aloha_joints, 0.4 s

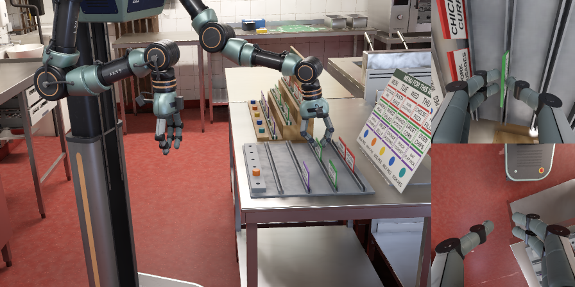R joints -24 2 133 2 -109 -89, 277 -241 169, 0 0 -100, -2 100 0, 26, tips 0 -22 146, 12 21 147, -12 21 147. L joints 33 -10 46 -12 -71 27, 607 153 67, 15 5 -99, -93 -33 -16, 8, tips 0 13 146, 12 -12 147, -12 -13 147. Torso joints 945. Base. Camera 788 -1277 594, -33 88 -35, 94 33 -4
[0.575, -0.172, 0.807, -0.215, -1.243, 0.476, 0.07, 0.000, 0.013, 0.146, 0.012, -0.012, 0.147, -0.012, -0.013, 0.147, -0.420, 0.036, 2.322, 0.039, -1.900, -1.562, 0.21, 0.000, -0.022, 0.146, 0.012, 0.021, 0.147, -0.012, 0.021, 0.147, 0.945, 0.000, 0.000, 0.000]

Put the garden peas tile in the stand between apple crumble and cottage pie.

[0.575, -0.171, 0.800, -0.215, -1.235, 0.477, 0.00, 0.000, 0.008, 0.145, 0.012, -0.006, 0.147, -0.012, -0.008, 0.146, -0.420, 0.035, 2.322, 0.038, -1.901, -1.562, 0.20, 0.000, -0.023, 0.146, 0.012, 0.021, 0.146, -0.012, 0.021, 0.146, 0.945, 0.000, 0.000, 0.000]
